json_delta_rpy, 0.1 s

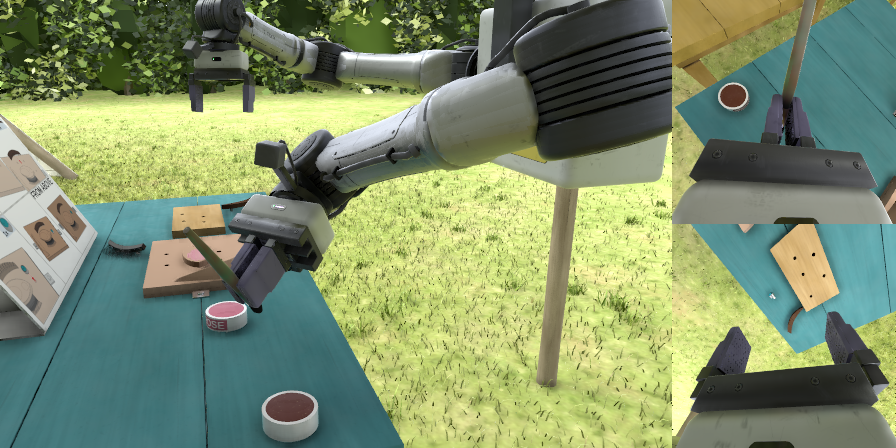R 555 -297 238, 6 12 -99, 92 -38 1, 94. L 569 314 106, 61 58 -54, 69 -72 1, 8. Base. Camera 601 846 330, -22 -93 -29, -97 24 -1

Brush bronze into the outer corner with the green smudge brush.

{"left": {"position": {"x": 3.9, "y": -22.6, "z": 0.5}, "rotation": {"roll": 0.1, "pitch": -0.3, "yaw": -2.3}, "grip": 0.00}}
